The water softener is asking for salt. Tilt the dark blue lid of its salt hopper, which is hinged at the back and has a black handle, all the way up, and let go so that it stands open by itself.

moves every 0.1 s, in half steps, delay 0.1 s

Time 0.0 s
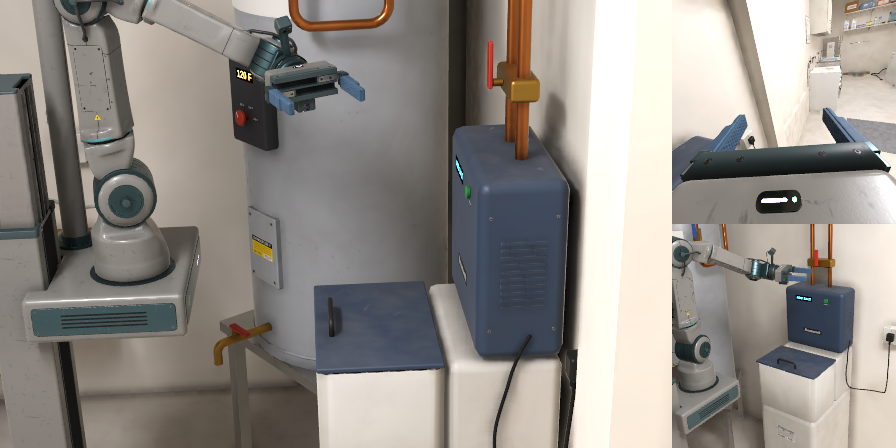C521 R494615677540508408408504461110e390580746

hold
R499514498504500501500
R498536493512500501500
R496560491522498503500
R494580490530498503500
R491594494534498502500
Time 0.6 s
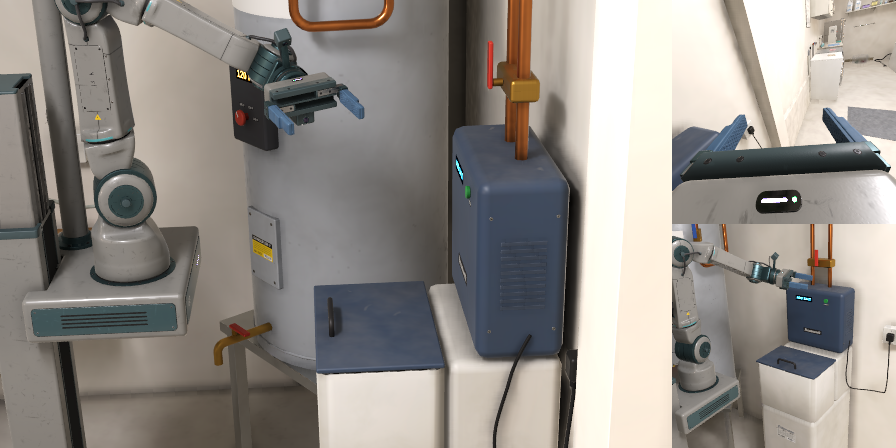C521 R494625675540519410408508461110e390580746

R492600498536498503500
R491598504538498503500
R490596508539498501490
R489592512539498501500
R490590516539498501482
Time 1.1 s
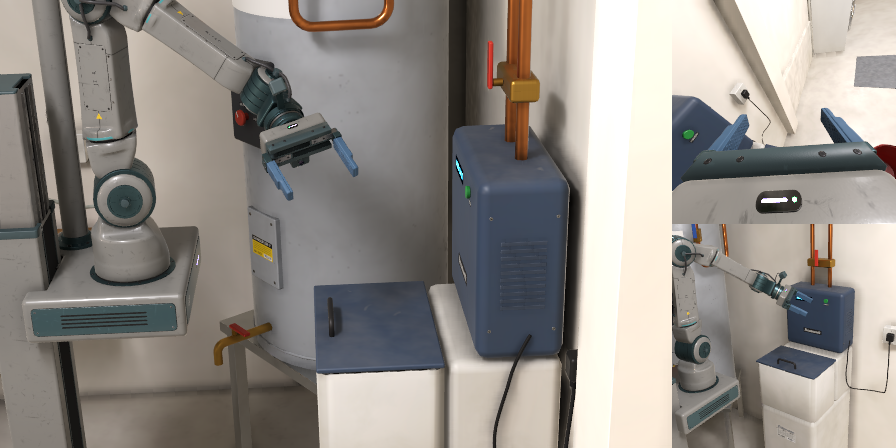C521 R491651676541548423409520464100e393580747

R491586520537498499500
R492582525537498499487
R491578529539498499500
R492574533540496497487
R493560529532498497500
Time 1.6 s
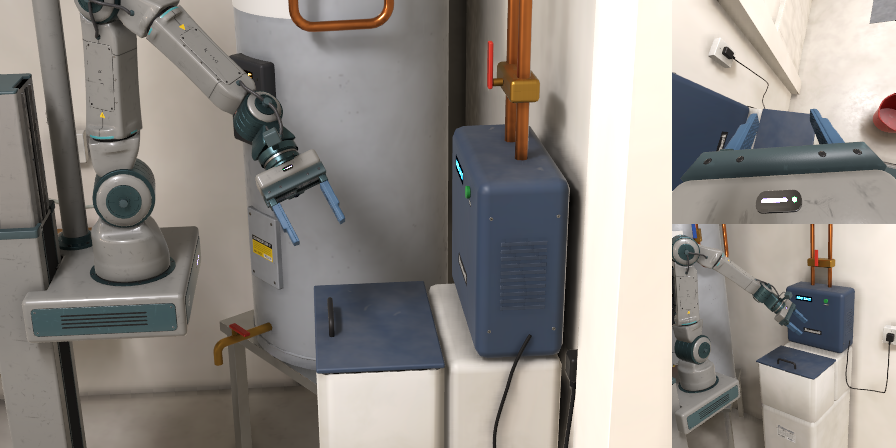C521 R489674683543572446410533472062e399580747

R494540523523498497500
R497530520519498498500
R495528519519500498500
R497528520517500498486
R498522518515498497500
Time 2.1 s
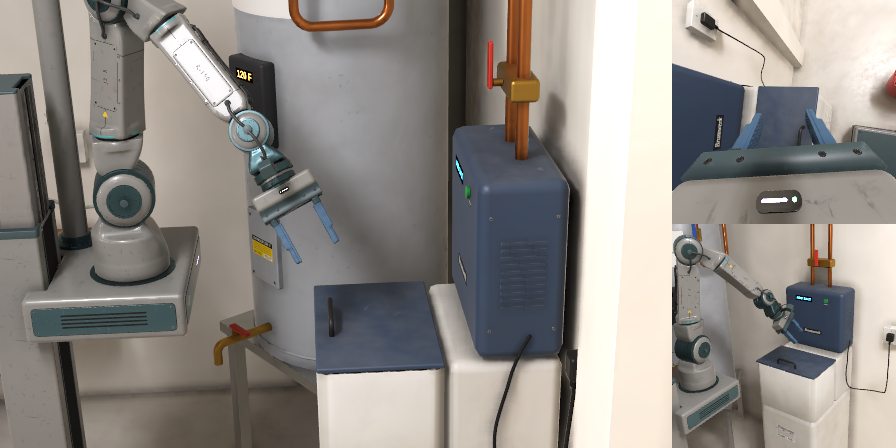C521 R488684688546580462411541479048e403580747

R496518517515498497500
R498518518515498497500
R500518518515498497500
R500516516513498497500
R500510510509500498500
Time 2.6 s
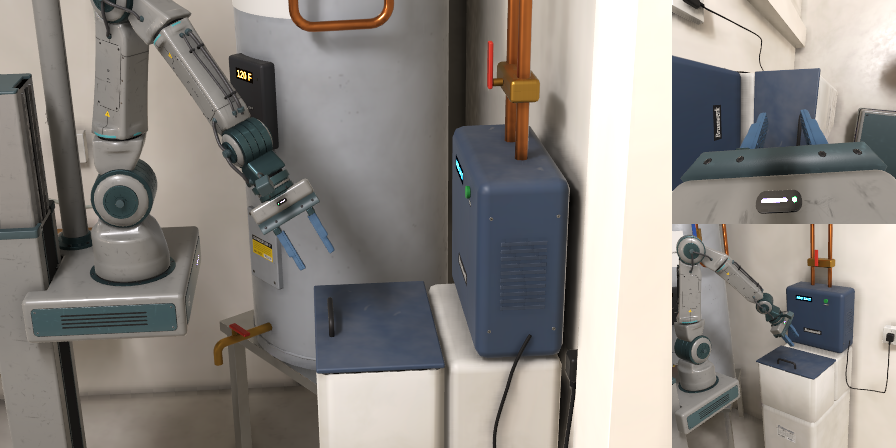C521 R487689693549583473413546484047e406581747

R501504504504500499500
hold
Re494500492
hold
R499498498
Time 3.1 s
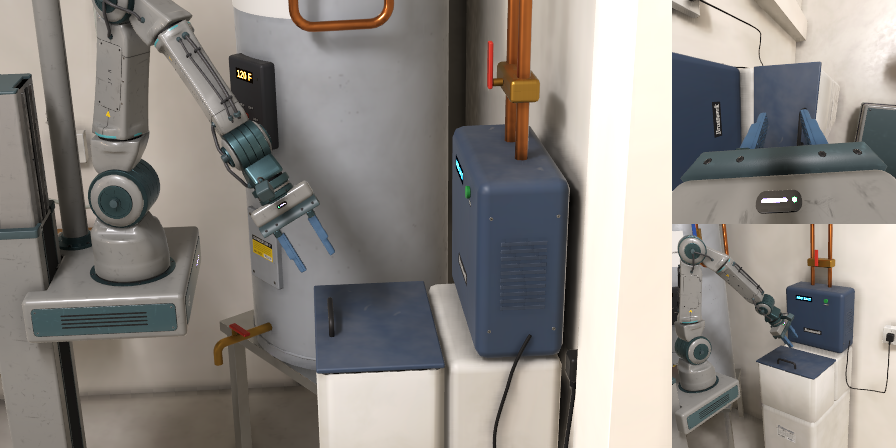C521 R487691694549584476413547485047e407581746

hold
hold
hold
Re496500493
hold
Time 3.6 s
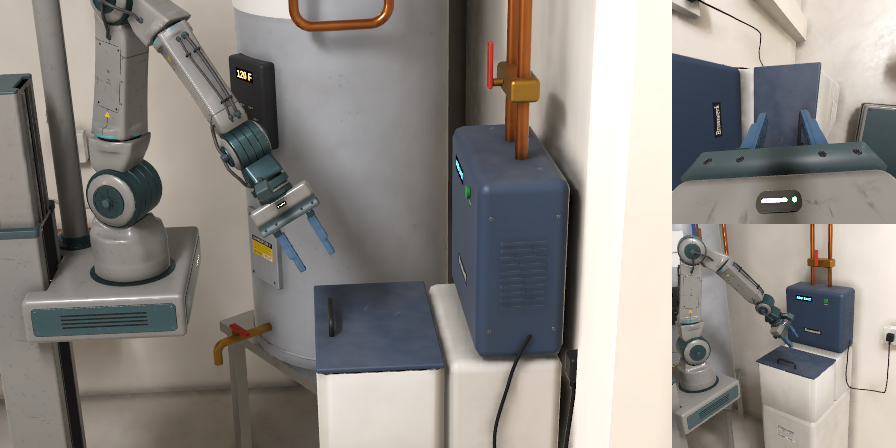C521 R487690694549584476413547485047e406581745

hold
hold
hold
hold
Re496500493
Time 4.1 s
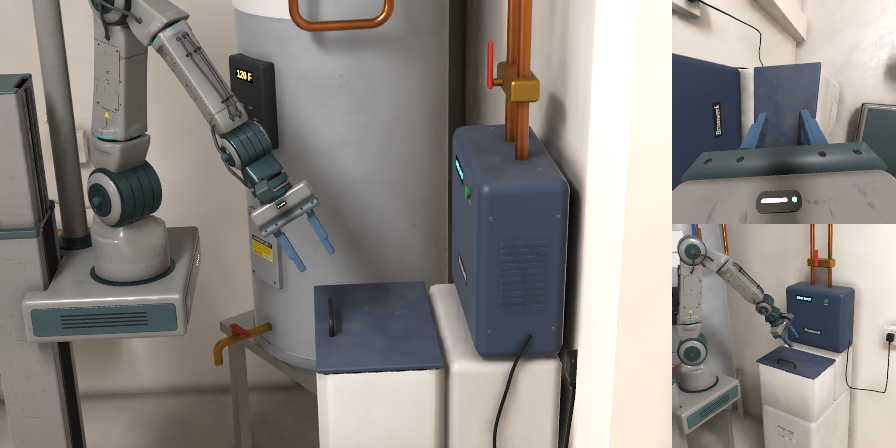C521 R487690694549584476413547485047e405581745

hold
hold
hold
Re496500493
hold
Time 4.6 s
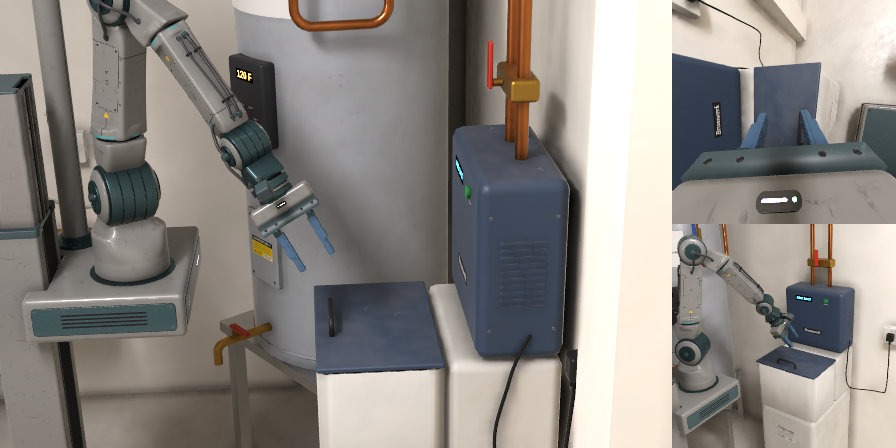C521 R487690694549584476413547485047e405581744

R499500498
Re494500490
hold
Re493500488
hold
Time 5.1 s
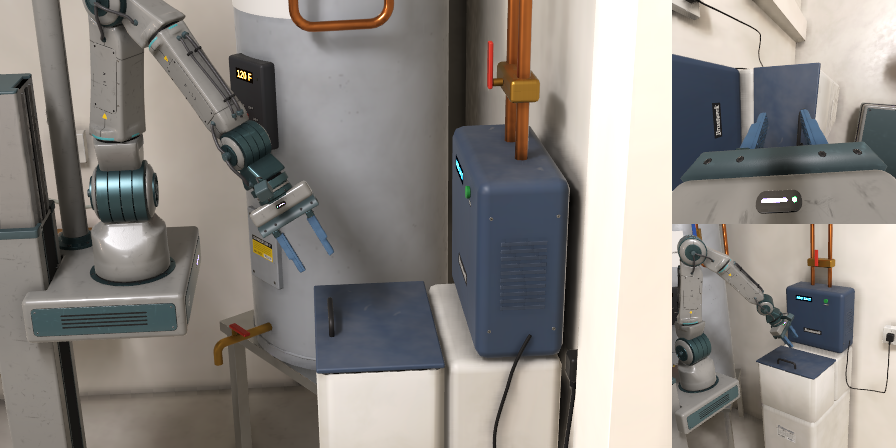C521 R487690694550583476413547485047e404581742

R500506502502500500493e492502482
R499520520515498497500e480508448
R496530534531500493500e468514418
R497528536533500492500
R500522535529498493500
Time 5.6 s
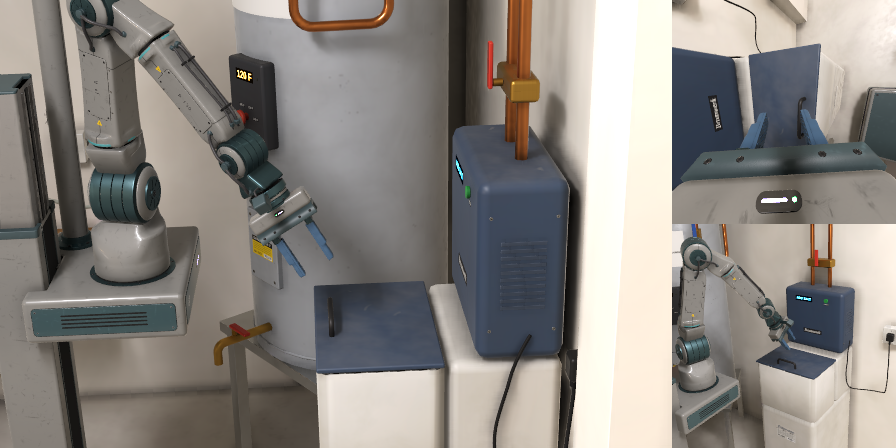C521 R487695700553584491415553494047e397583727

R500514527520498495500
R498508516514498495500
R500504508
hold
hold
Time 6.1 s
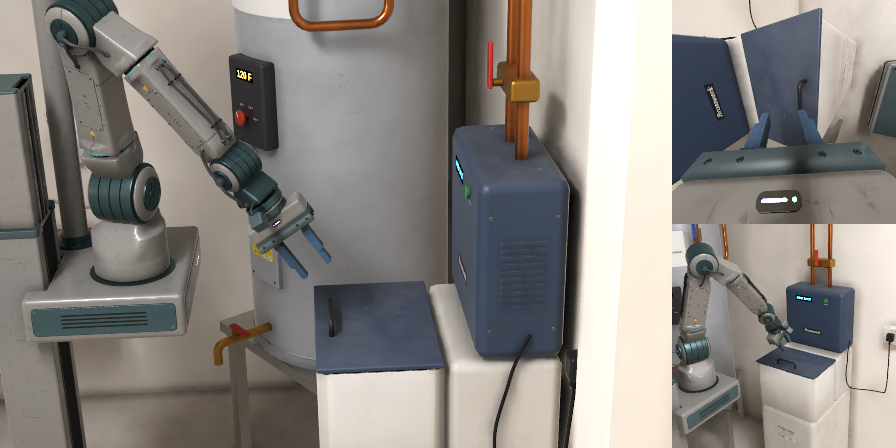C521 R487697704556583500417556498040e393587717

R500500500502500500500
hold
hold
R498530510500500502490
R498562518500502502500
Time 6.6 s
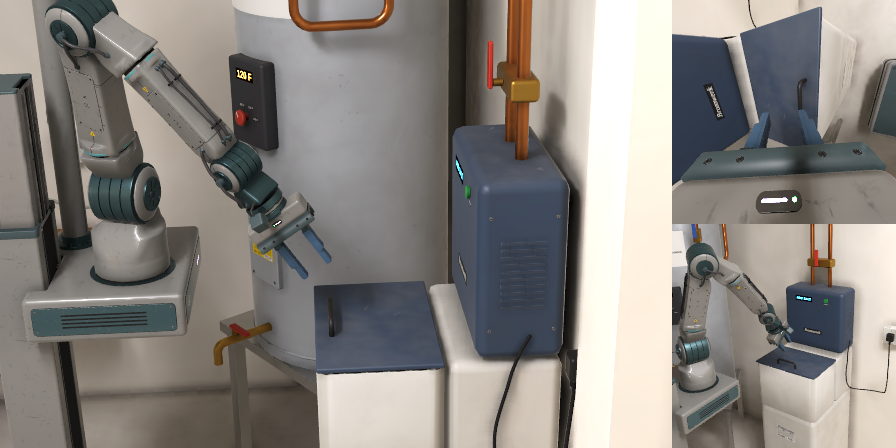C521 R487698704556583501417556499039e393587717

R504572519
R509564514
R518560509
R530554503500500502500
R529542501
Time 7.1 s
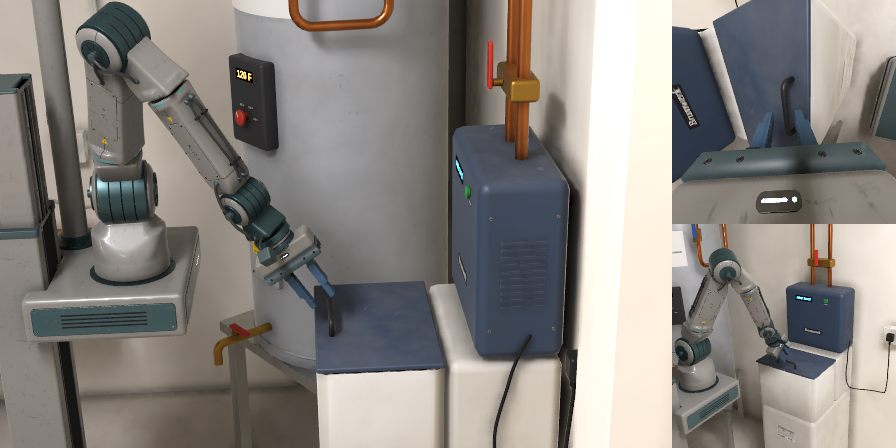C521 R490717707555583501417555500030e408593706

R518528500
R509512498
R502504500
hold
R500500500500500500470
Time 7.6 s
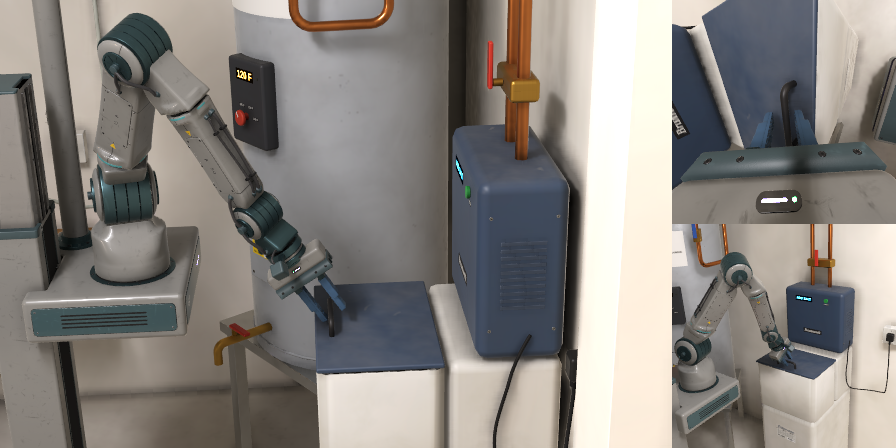C521 R493722707554584501416554499030e416597702

hold
hold
hold
hold
hold
R508478500500500500500
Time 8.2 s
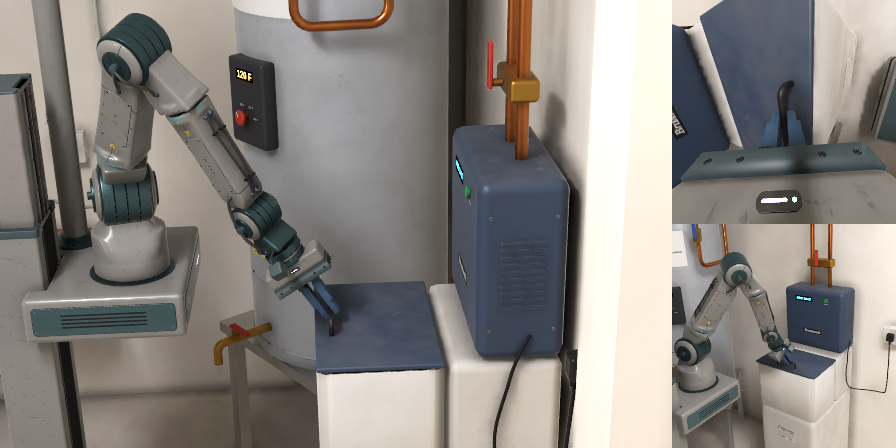C521 R493722707554584501416554500010e416597702

R514456501500500502500
R523434499497500503500
R533420500499502506500
R549412500499502506500
R562412501499500504500
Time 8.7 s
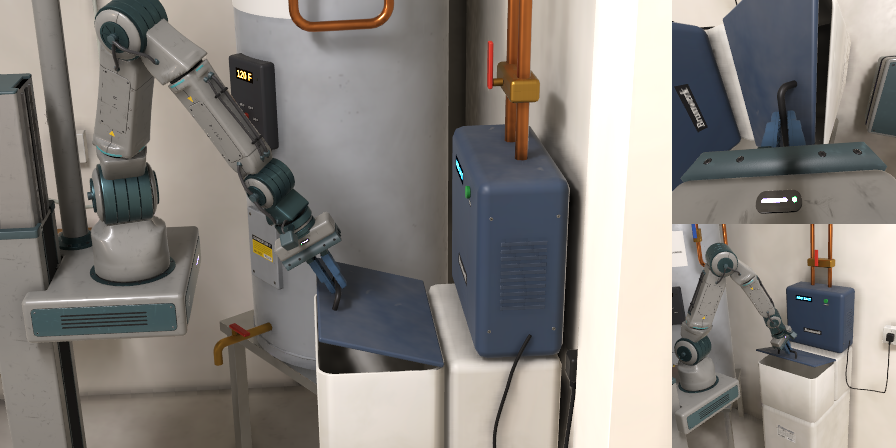C521 R497707708548588501412548500010e414589716

R574418500499500504500e518488554
R578428500499500504500e528496536
R576442500497500503500e530504513
R562460499497500503512e529508499
R540480497
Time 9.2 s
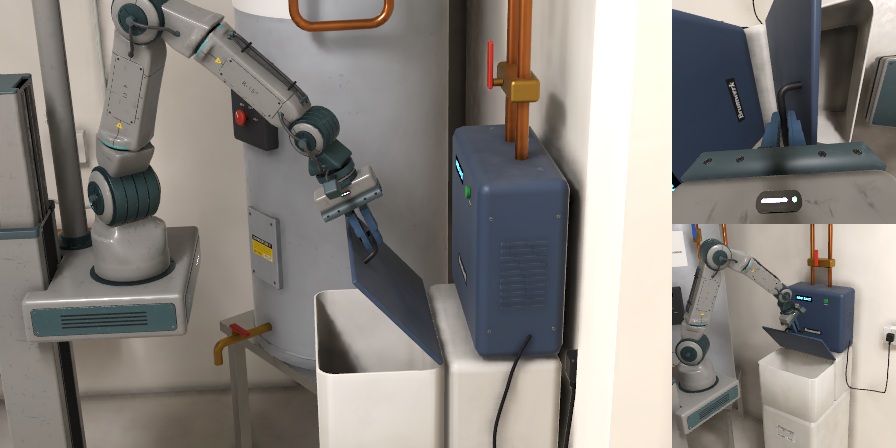C521 R514688708542591500409542499011e418586729

R515494497500500498500
R502498499
hold
hold
R490480500500500498500
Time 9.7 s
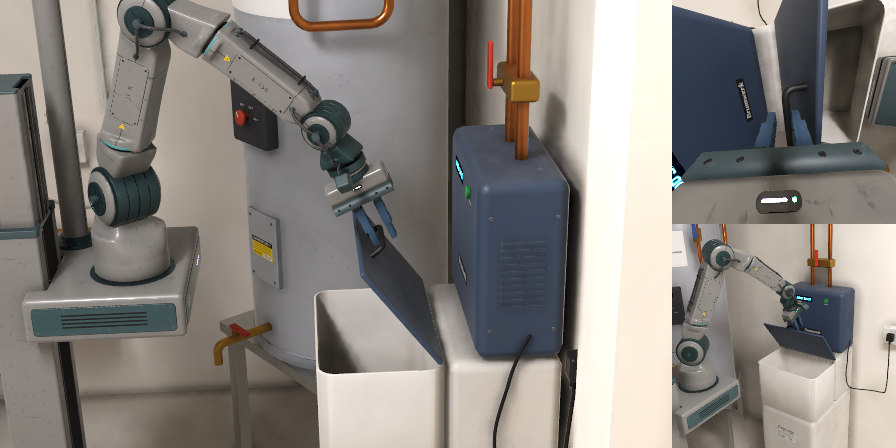C521 R518687708542591500409542499022e421587728

R477462501501500496500
R463452501499500494500
R455458499499500494500
R440484500500500490500
R432514500501500488500
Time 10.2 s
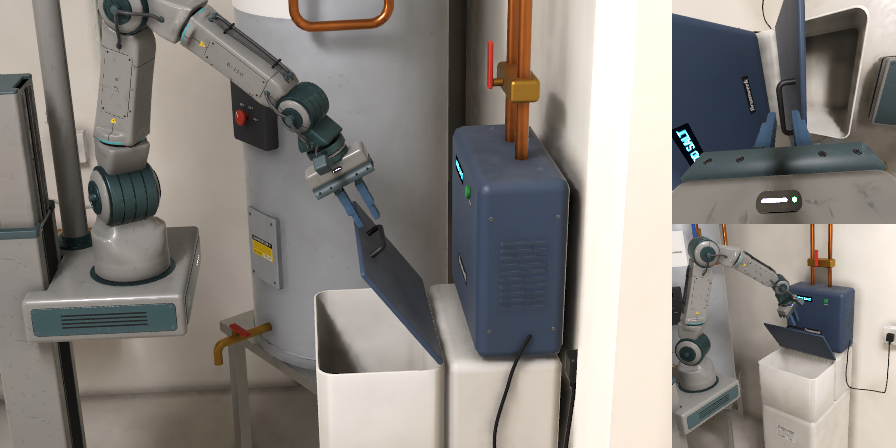C521 R509677707547588500412547499021e411583736

R440542500501498486500
R461558501501498486500
R490564498501500488500
R521556499500500490500e517516420
R548520499500500492500e515516430
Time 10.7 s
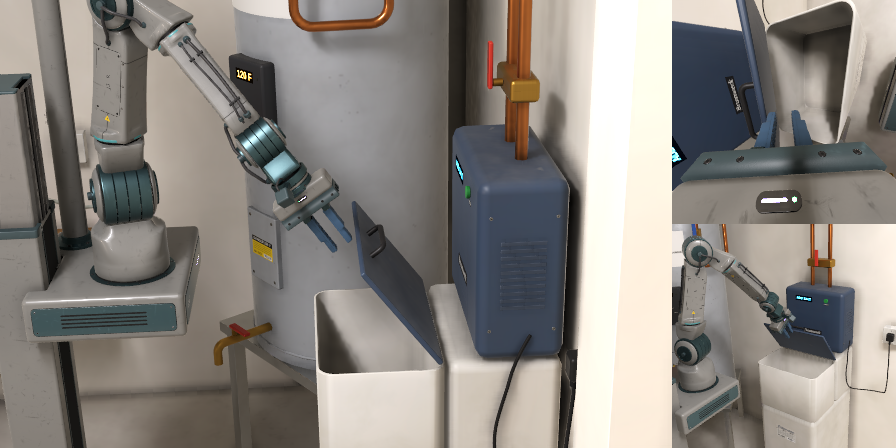C521 R499690707557582500418557500021e407582738

R564480501500500492500e519510465
R575458506e528504496
R582456503e537504507
R582462501500500498500e541508508
R576468502e543510502
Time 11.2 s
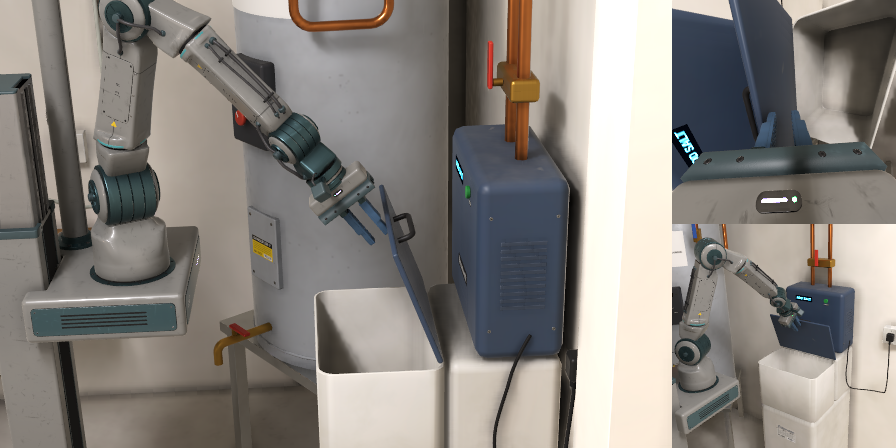C521 R519684708561579501421561500021e416585729

R564476501
R549482500
R533488500
R520492501
R512496501
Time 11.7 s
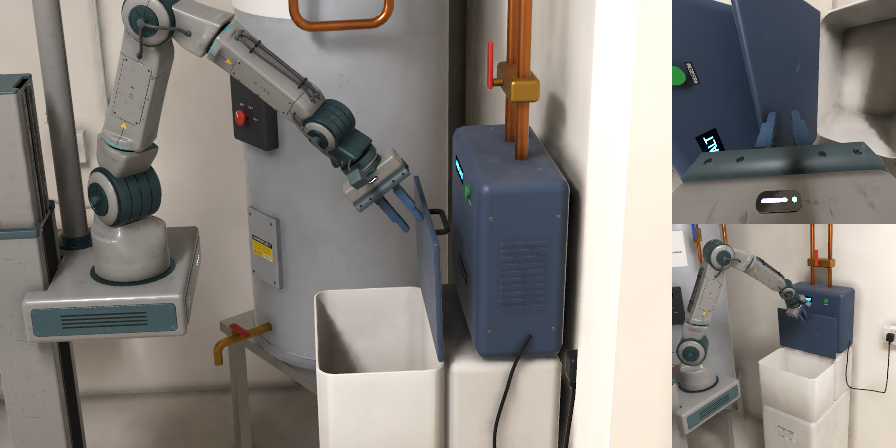C521 R530680708561579501421561500020e423587729

R510496500499500498500
hold
hold
R490492500
R465484500499500498540
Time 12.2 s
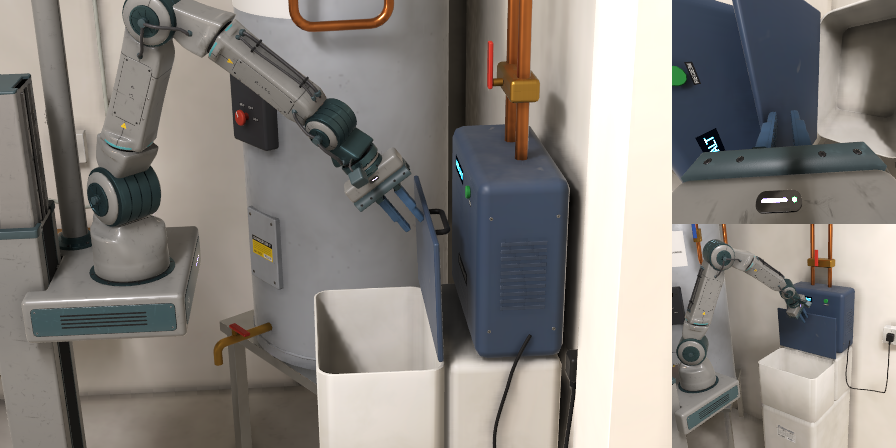C521 R530680708561580501420561500020e423587729

R432476500500500500500
R410474499501500502540
R402474499501500504540
R399474500501500506540
R409476501501500506517
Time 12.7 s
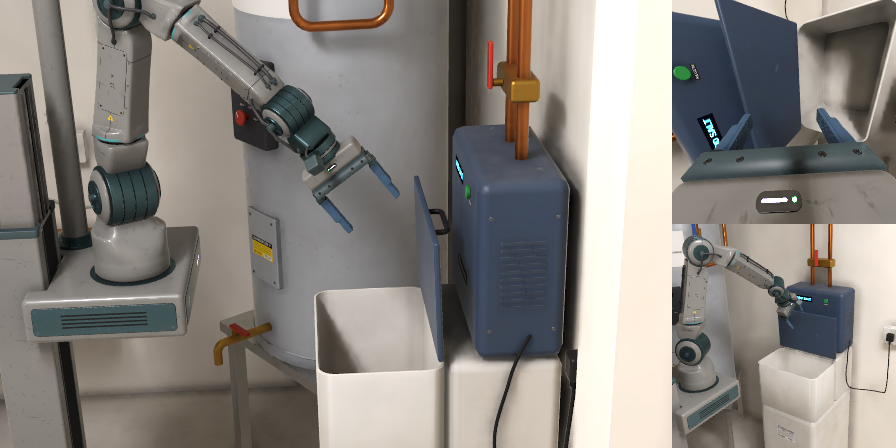C521 R510673708560580500420560500103e409582740

R426480499
R449486498
R467492500500498502500
R482498500
hold
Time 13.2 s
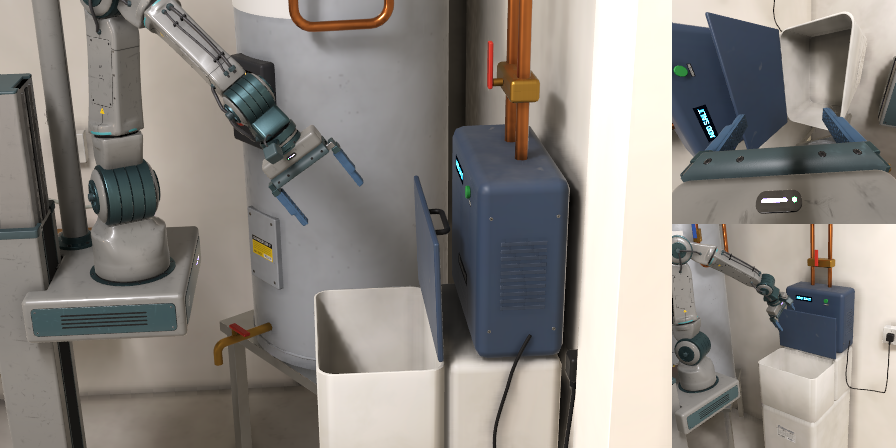C521 R495669708558582500418558499110e399580755

hold
hold
hold
hold
hold
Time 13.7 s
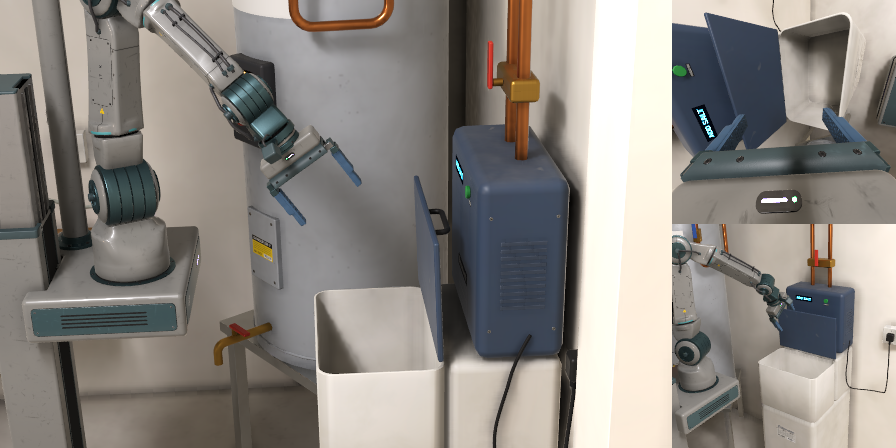C521 R494669707558582500418558499110e399580756

hold
hold
hold
hold
hold
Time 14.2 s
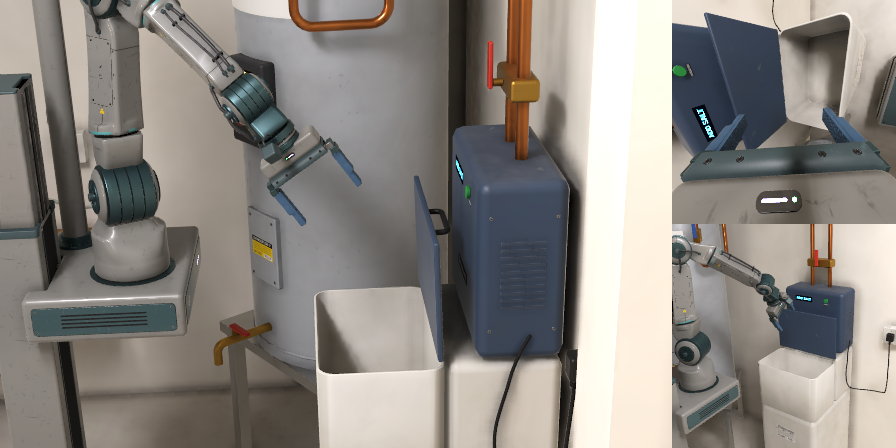C521 R494669707558582500418558499110e399580756

done
